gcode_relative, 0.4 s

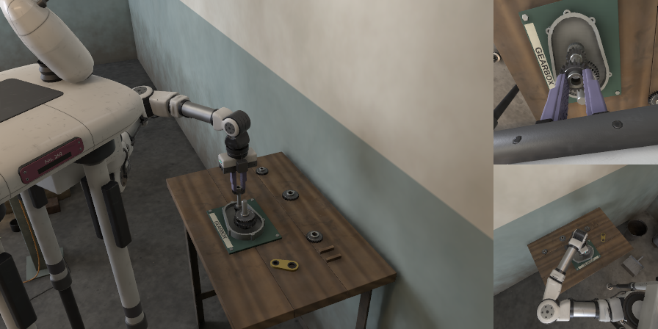R 575 -210 145, 0 1 -100, 81 -58 -1, 19. Base. Camera -413 -872 976, 71 45 -53, 52 -85 -3

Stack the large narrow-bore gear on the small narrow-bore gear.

G91 G1 X0.3 Y0.4 Z-8.8 A0.0 B0.0 C0.0 S0.1
